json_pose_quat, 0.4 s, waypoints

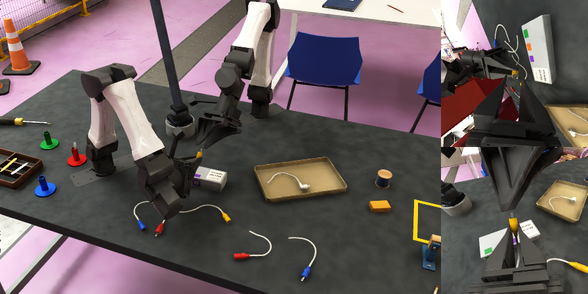R 286 -97 954, -28 87 -40, 92 36 14, 13. L 266 -68 984, 34 -62 -71, 4 76 -65, 30. Camera 1115 -555 1680, -68 44 -59, 54 84 0
{"right": {"position": [0.286, -0.097, 0.954], "rotation": [0.418, -0.440, -0.710, -0.356], "gripper": 0.013}, "left": {"position": [0.266, -0.068, 0.984], "rotation": [0.170, -0.042, 0.922, -0.344], "gripper": 0.030}}

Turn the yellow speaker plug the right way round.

{"right": {"gripper": 0.003}, "left": {"position": [0.273, -0.076, 0.970], "rotation": [0.167, -0.038, 0.923, -0.344], "gripper": 0.029}}
